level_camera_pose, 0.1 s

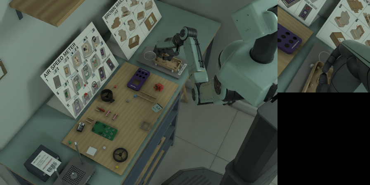R 120 1454 1290, 0 100 -1, -84 1 54, 2, tips 22 40 129, 24 68 131, 8 54 76, -14 51 67. Base. Camera 2288, -1 81 59, 100 1 0
R530864573500600499416501554002t500500500i500500500m500500500r500500500 B500500500

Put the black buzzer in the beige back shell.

R531867575500600500414500550001t500504499i501495497m500499501
